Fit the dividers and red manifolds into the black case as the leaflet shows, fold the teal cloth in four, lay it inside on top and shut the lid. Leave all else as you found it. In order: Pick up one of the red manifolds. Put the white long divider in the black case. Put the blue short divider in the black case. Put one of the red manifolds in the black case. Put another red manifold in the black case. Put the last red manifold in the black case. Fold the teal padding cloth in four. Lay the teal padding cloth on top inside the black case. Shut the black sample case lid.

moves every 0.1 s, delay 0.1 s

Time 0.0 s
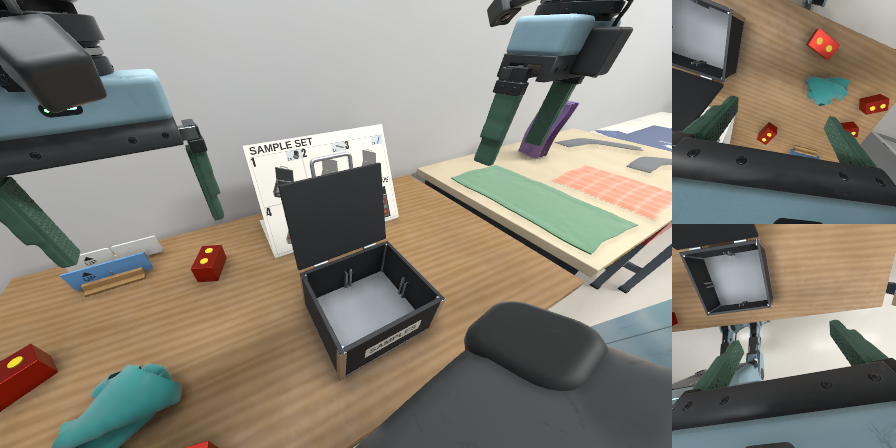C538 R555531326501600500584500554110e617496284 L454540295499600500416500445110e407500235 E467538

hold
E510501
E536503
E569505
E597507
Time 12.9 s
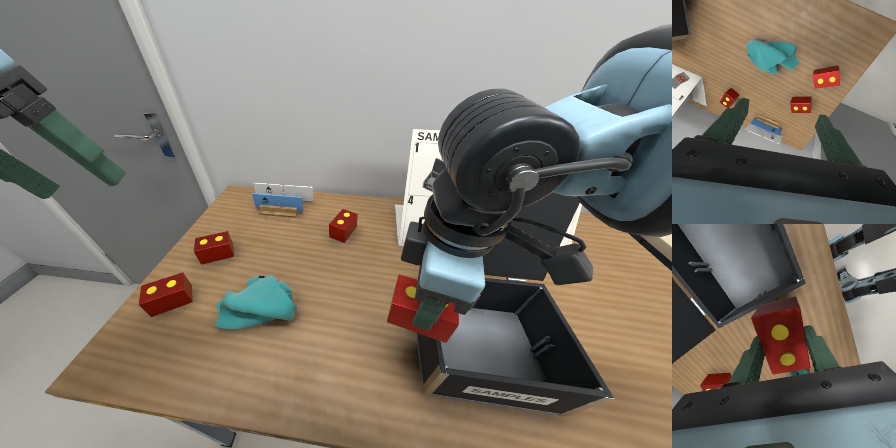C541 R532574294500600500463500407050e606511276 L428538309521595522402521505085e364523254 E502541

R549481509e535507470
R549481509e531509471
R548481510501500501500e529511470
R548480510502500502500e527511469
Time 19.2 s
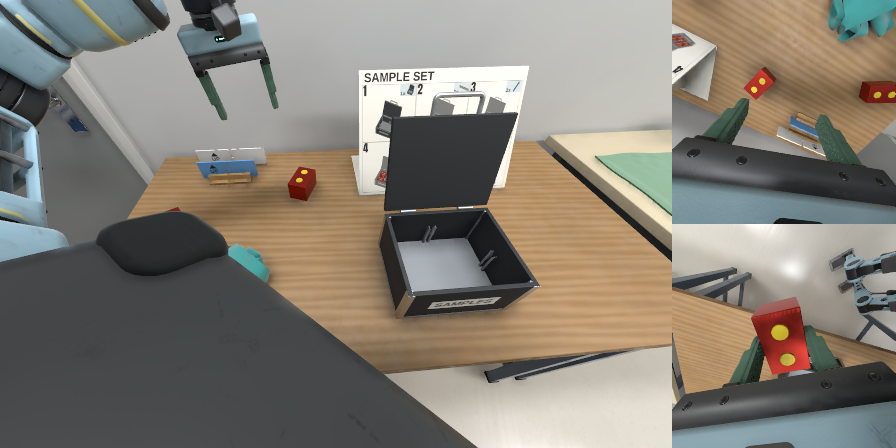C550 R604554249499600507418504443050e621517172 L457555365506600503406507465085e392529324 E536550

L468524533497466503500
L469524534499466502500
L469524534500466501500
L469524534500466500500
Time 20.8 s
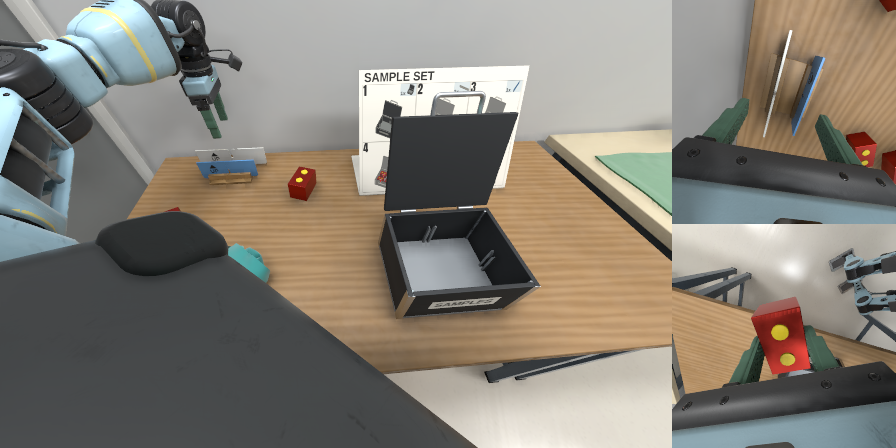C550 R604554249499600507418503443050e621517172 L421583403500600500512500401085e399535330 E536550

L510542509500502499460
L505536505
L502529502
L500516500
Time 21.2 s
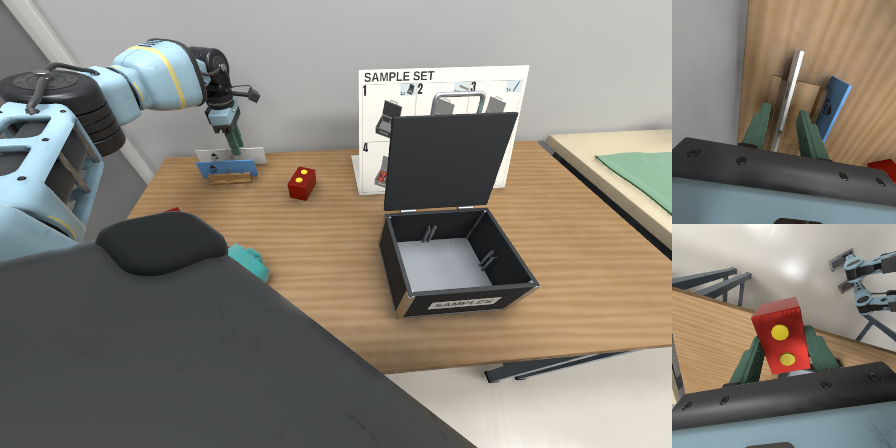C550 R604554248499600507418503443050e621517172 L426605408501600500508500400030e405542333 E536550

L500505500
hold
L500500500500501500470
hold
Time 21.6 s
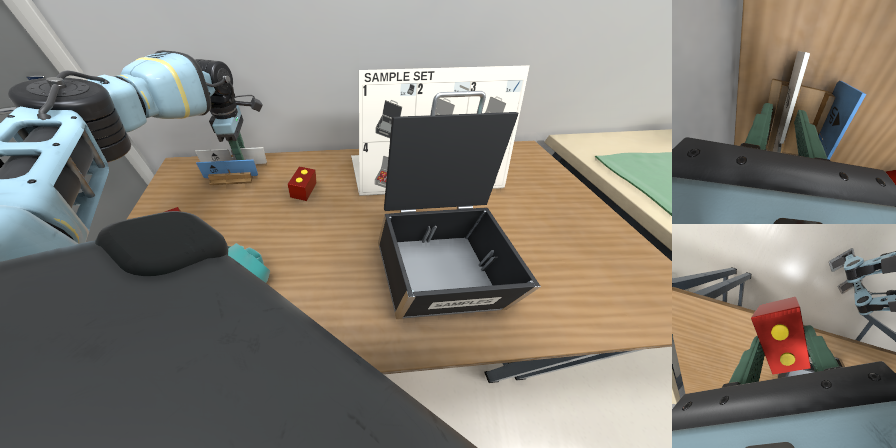C550 R604554248499600507418503443050e621517172 L426609408501600500508500400030e406543333 E536550

hold
hold
hold
hold
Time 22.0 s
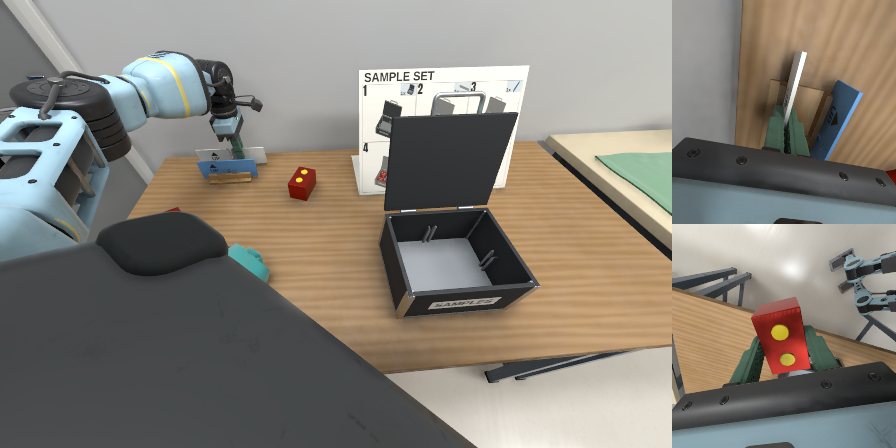C550 R604554248499600507418503443050e621517172 L426609408501600500507500400003e406543333 E536550

L500486500
L500472499
L503462496
L507460490
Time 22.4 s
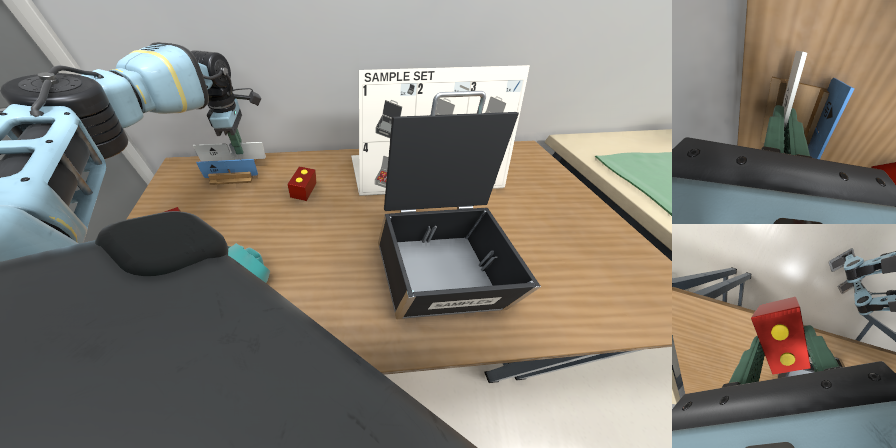C550 R604554248499600507418503443050e621517171 L427605408501600500507500400003e405541333 E536550

L519469479e484486491
L530482468500501501500
L535489462
L536490460499501500500
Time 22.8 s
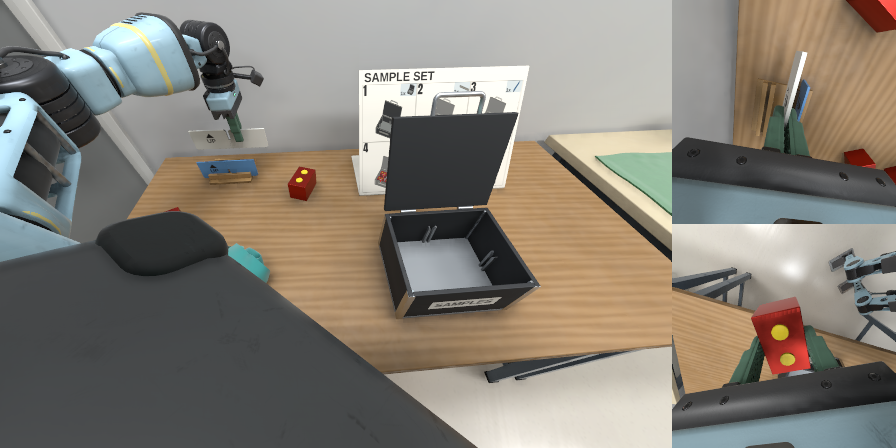C550 R604554248499600507418503443050e621517172 L435590399500600501507501400003e399536330 E536550

L536490460
L535489460499501500500
L535490459499502500500
L535490459e503494500
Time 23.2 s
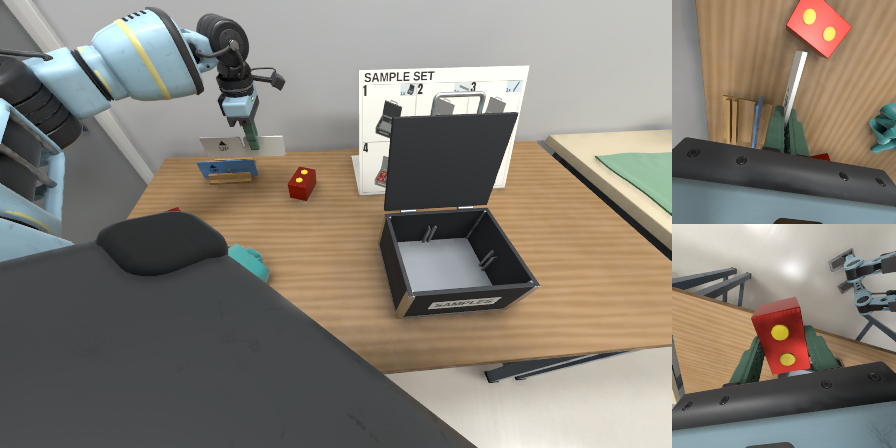C550 R604554248499600507418503443050e621517172 L450585382500600501505501400003e395536327 E536550

L535491459499501500500
L536490459500502499500
L536491459
L536491459499501500500
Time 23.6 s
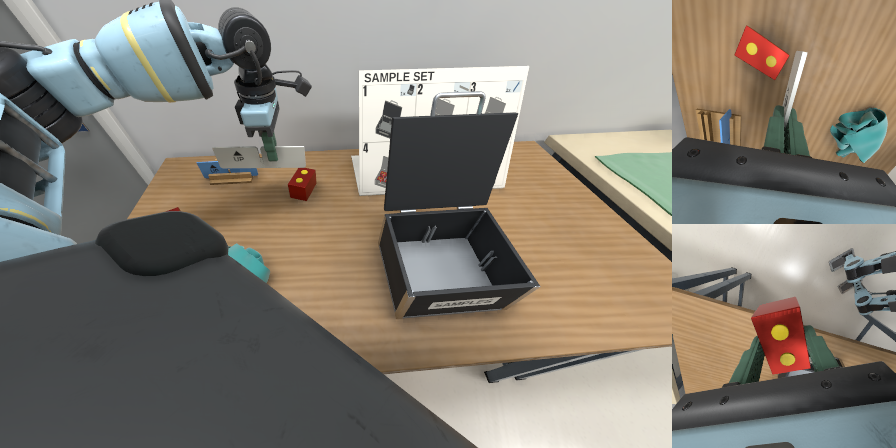C550 R604555249499600507418503443050e621517172 L466581364501600501503501400003e396534328 E536550

L536492459499502500500e520488509
L536492460499502500500
L538492462499502500500
L540494463
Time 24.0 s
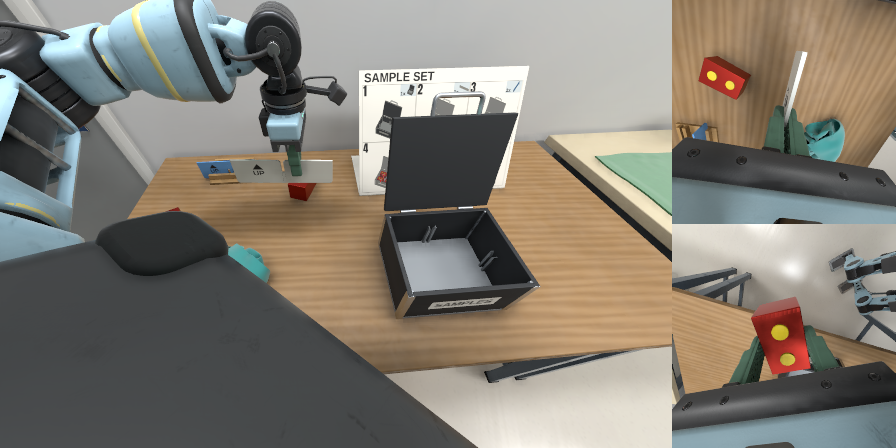C550 R604555249499600507418503443050e621517172 L482577346501600501501501400003e405529332 E536550

L541495466500502500500e539485510
L543496468500502500500
L545496470500502500500
L547498473
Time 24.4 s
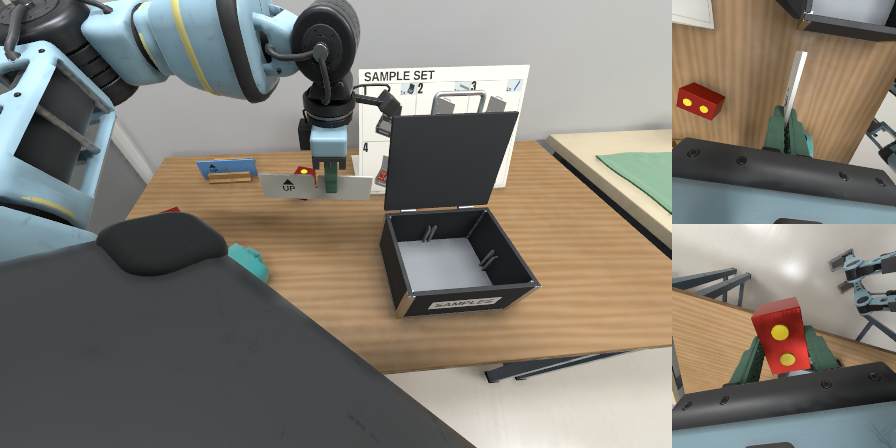C550 R604554248499600507418503443050e621517172 L500574331500600501498501400003e422523336 E536550

L549500477500502499500
L550501480e552492498
L551502483
L552503486500502500500
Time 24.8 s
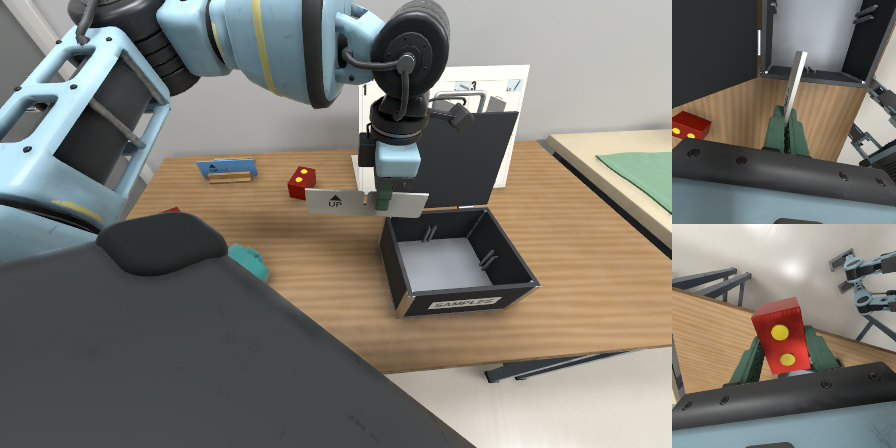C550 R604554248499600507418503443050e621517172 L521574320500600501495501400003e445519337 E536550

L552505488
L553505490500501499500
L553505492500501499500
L550505494
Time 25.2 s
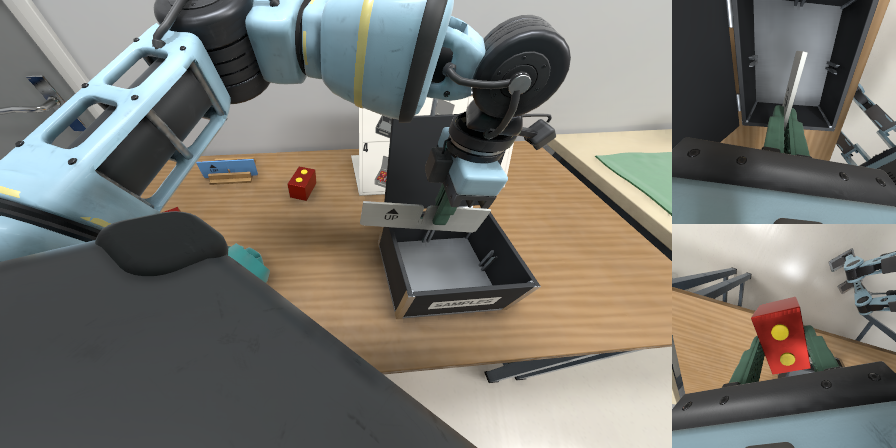C550 R604554248499600507418503443050e621517172 L544577315500600500493500400003e469520333 E536550

L531503497500501499500
L510501500
hold
hold
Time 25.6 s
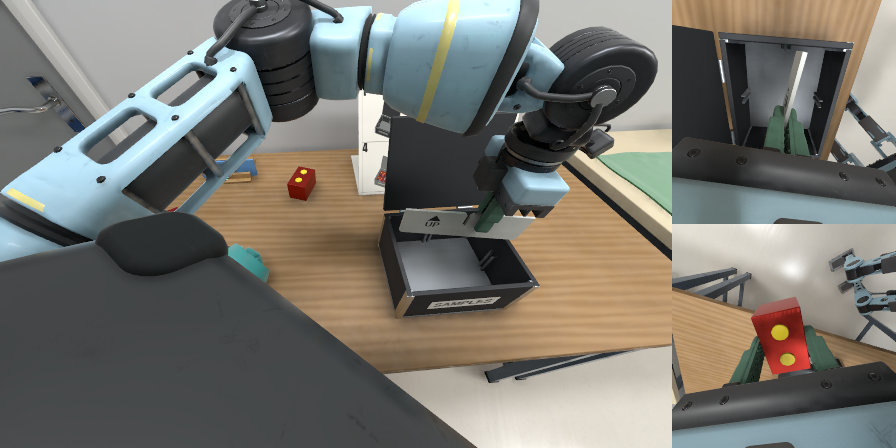C550 R604554248499600507418503443050e621517172 L558578313501600500492500400003e481522327 E536550

hold
hold
L501505499
L502510499500500501500
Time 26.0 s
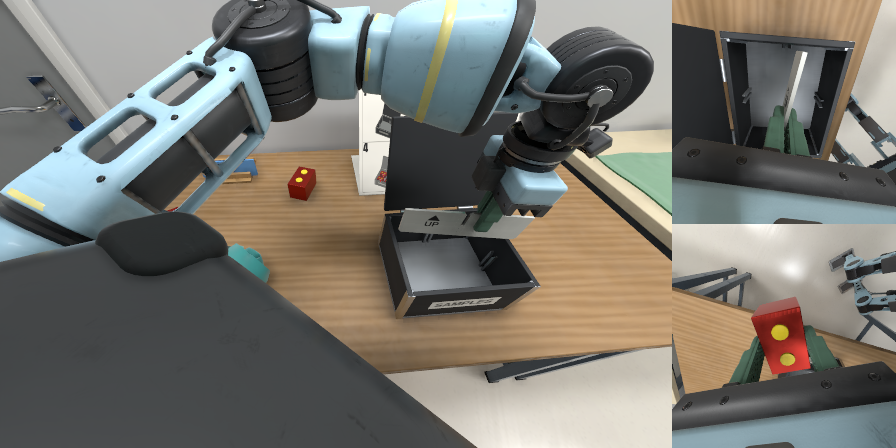C550 R604554248499600507418503443050e621517172 L558578313501600500492500400003e481523327 E536550

L503512499
L503512499
L501513499e502504500
L500513500e501502500
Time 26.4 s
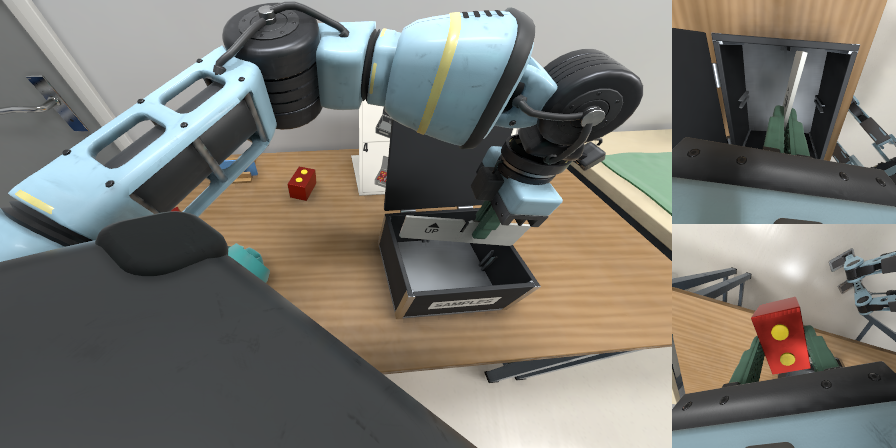C550 R604554248499600507418503443050e621517172 L559583313500600500492500400003e483525327 E536550

L500508500
hold
hold
hold
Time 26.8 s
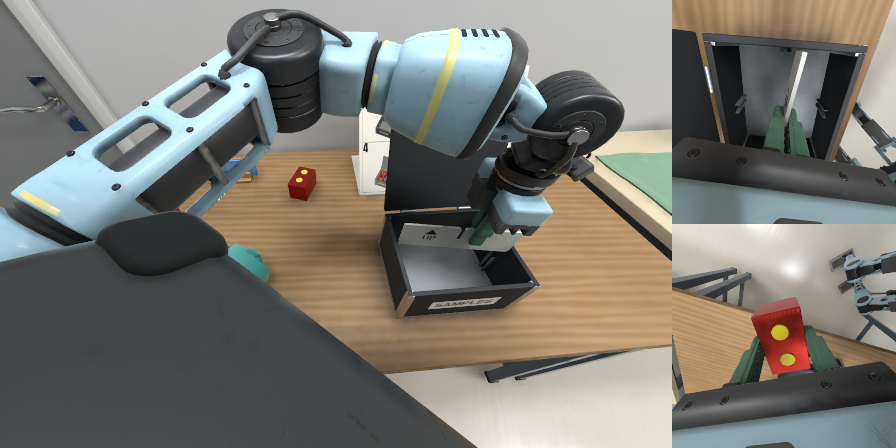C550 R604554248499600507418503443050e621517172 L560587312500600500492500400003e483526327 E536550

L499508502500493500500
L500517503500486500500
L500522503500489501500
L500521502500494500500
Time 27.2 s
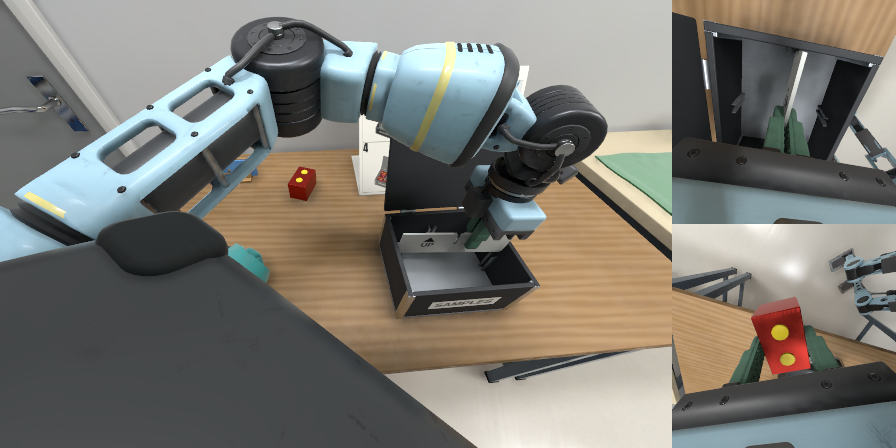C550 R604554248499600507418503443050e621517172 L560592313500600500504500400003e483528327 E536550

L499522501
L500522500
L500524502
L500523502
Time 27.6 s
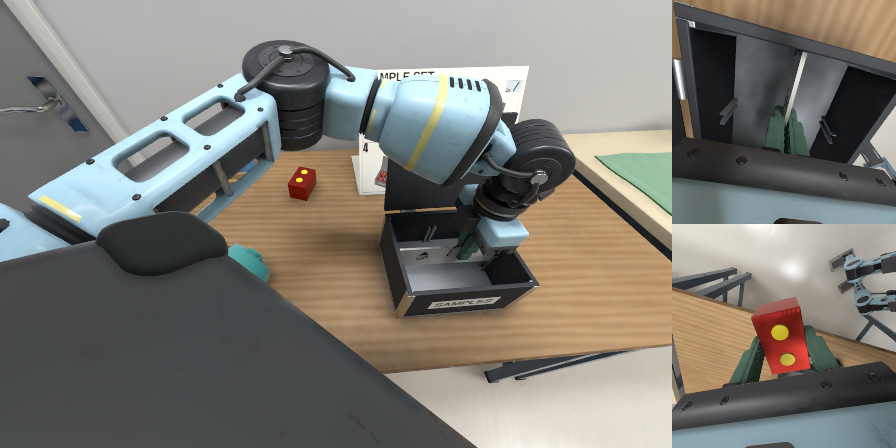C550 R604554249499600507418503443050e621517172 L560600313500600500508500400003e484533328 E536550

L499519502
L499514502
L500508502
hold
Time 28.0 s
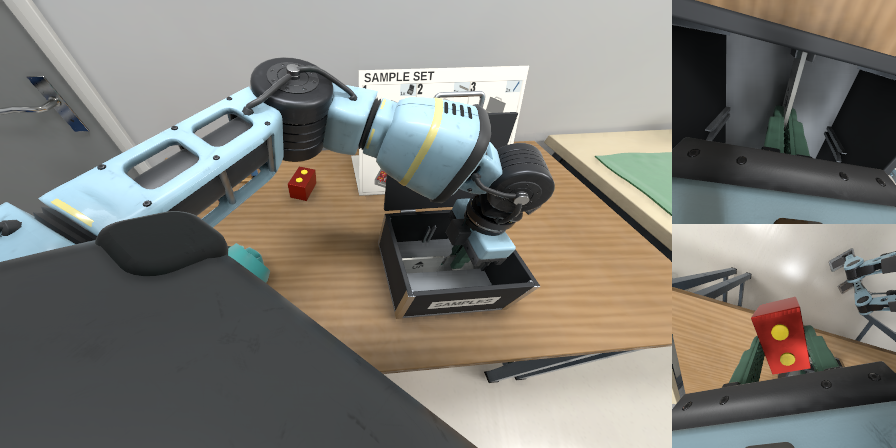C550 R604554249499600507418503443050e621517172 L560608313500600500508500400003e485537328 E536550

L499503502
hold
L500500501500500500500
hold
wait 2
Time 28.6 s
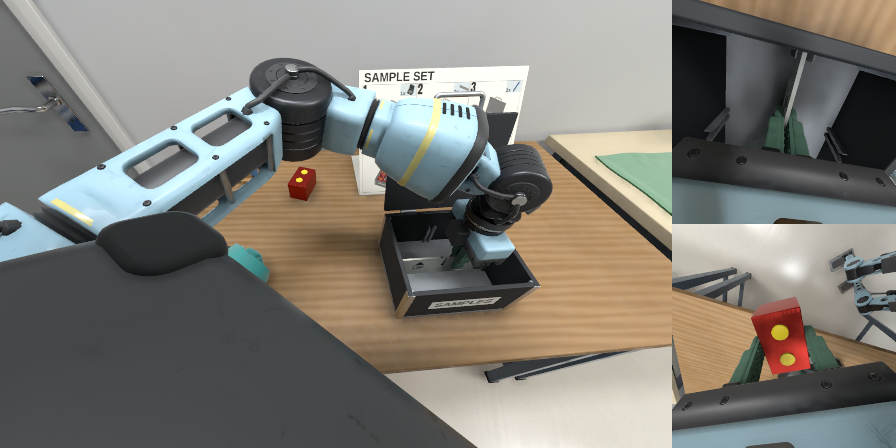C550 R604554248499600507418503443050e621517172 L560608313502600500508500400003e484537328 E536550

L500500500
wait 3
L500500500500500500513
hold
hold
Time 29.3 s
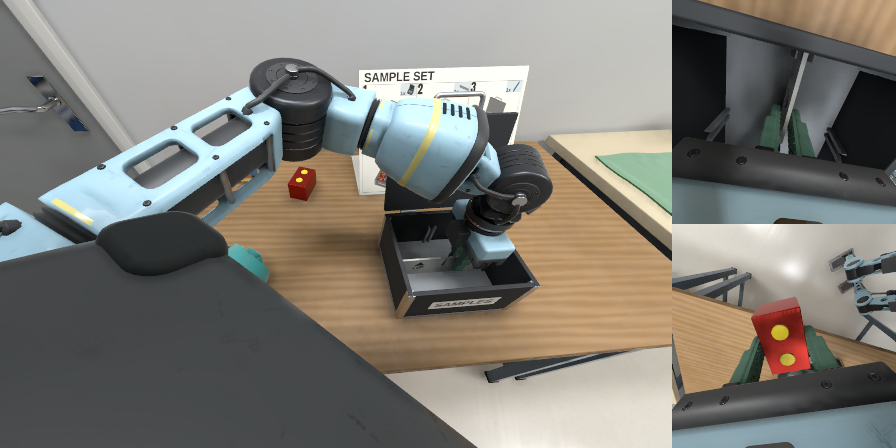C550 R604554248499600507418503443050e621517172 L560608313502600500508500400016e484537328 E536550

hold
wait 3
L499489501500500501500
L499471502500500502500
L499459501
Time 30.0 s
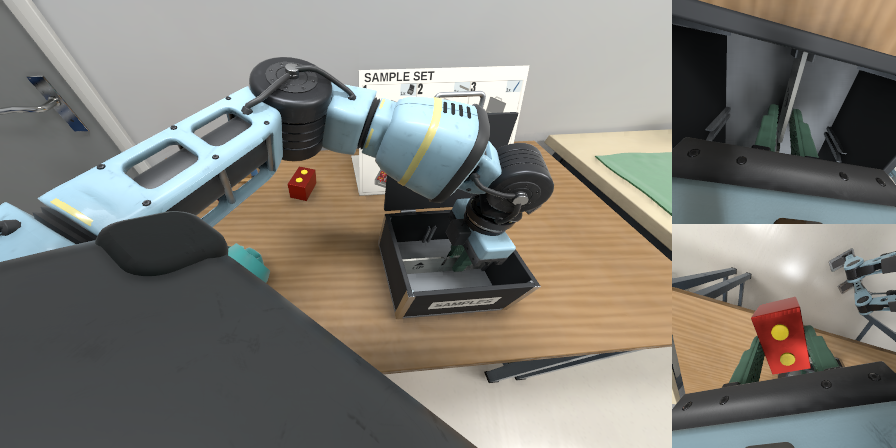C550 R604554248499600507418503443050e621517172 L560607313501600500508500400016e484536328 E536550

L497457500
L487462500
L472471500
L459479503
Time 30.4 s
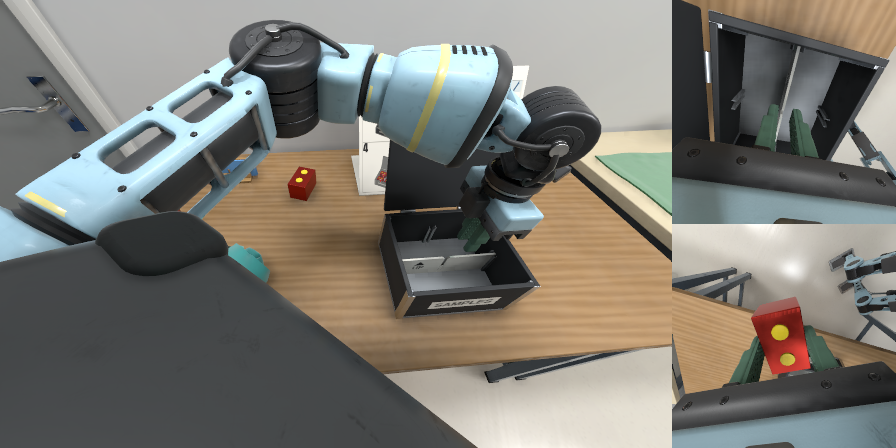C550 R604554248499600507418503443050e621517172 L559591314500600500508500400016e481527329 E536550

L451485505
L448489508e449490515
L448491512500500500531e448492512
L448493515e447498510
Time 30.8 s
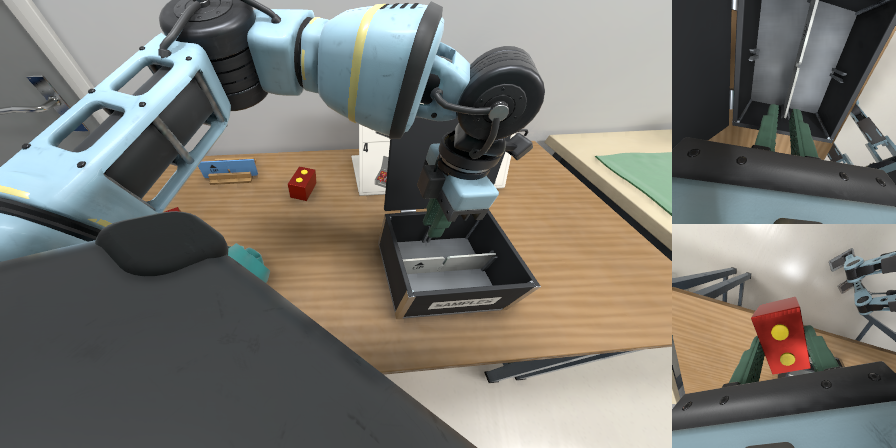C550 R604554248499600507418503443050e621517171 L538581316500600500508500400016e462522335 E536550

L448494518500500501540e448499506
L449496521500500501540
L450497522500500500532
L451498524
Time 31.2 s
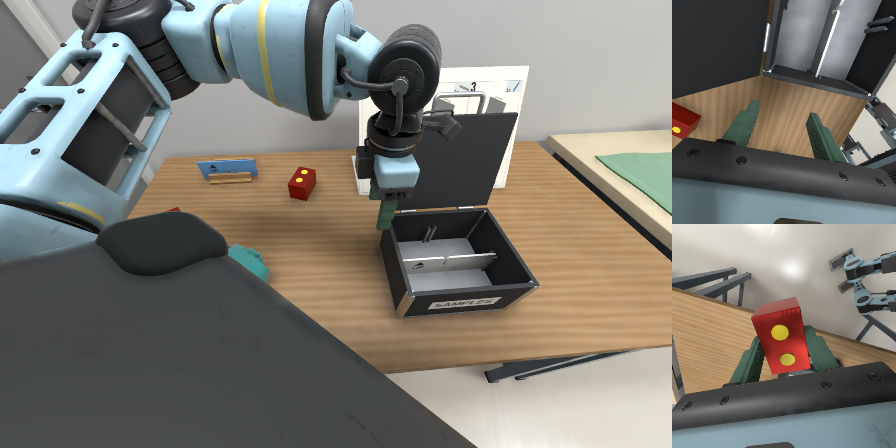C550 R604555248499600507418503443050e621517172 L515579323500600501508501400067e439522338 E536550

L452499526
L453500527e453508490
L453500528
L455500529
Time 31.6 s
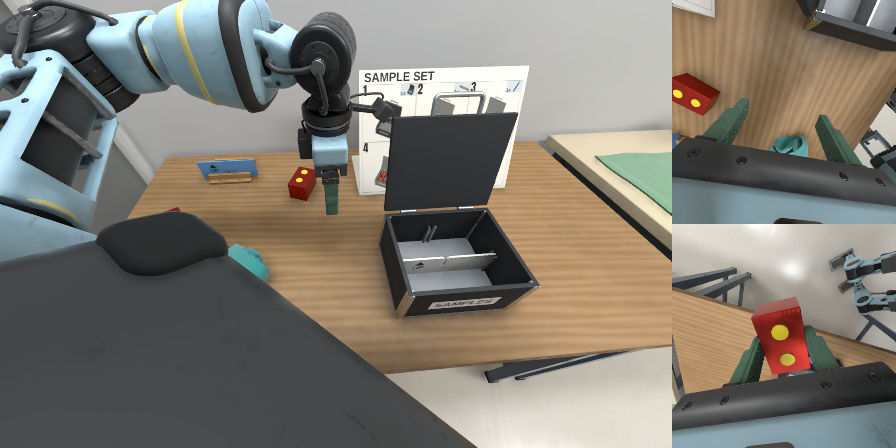C550 R604554248499600507418503443050e621517171 L494578335501600500508500400085e416526335 E536550

L455502530
L456503531
L456503532
L457503533
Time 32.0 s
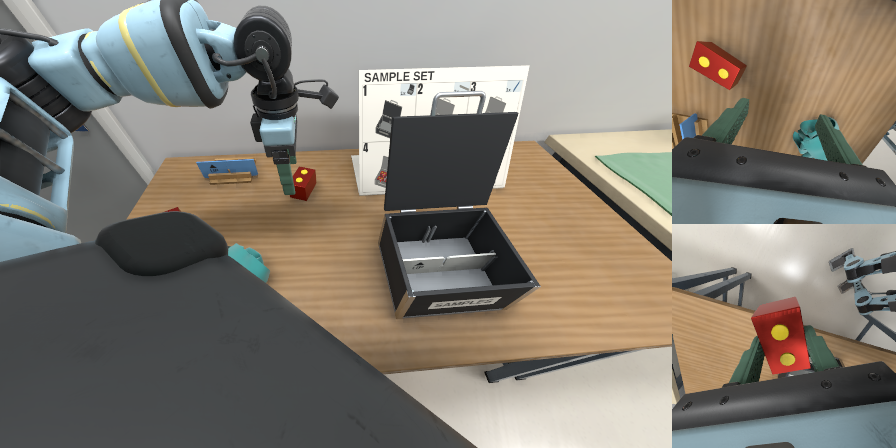C550 R604554248499600507418503443050e621517172 L474579348500600500508500400085e399532329 E536550

L457503533e479506485
L458504533
L459504534
L458505534
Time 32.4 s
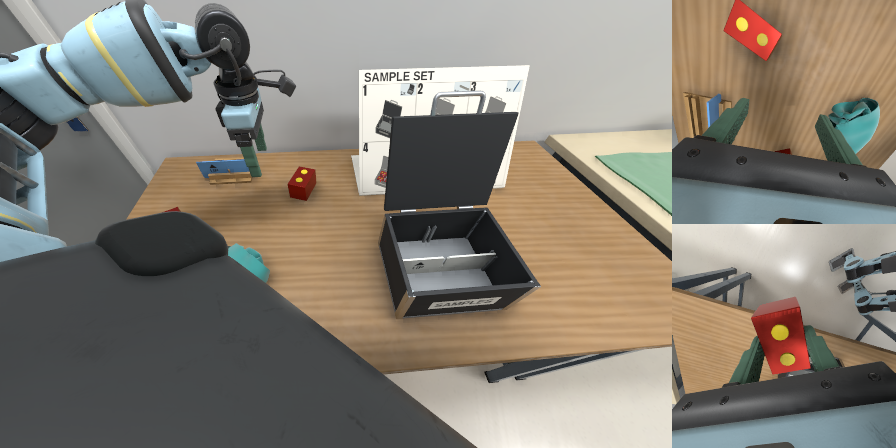C550 R604554248499600507418503443050e621517172 L455580362500600500508500400085e389535323 E536550

L458505535
L459505535
L460506535
L461506536
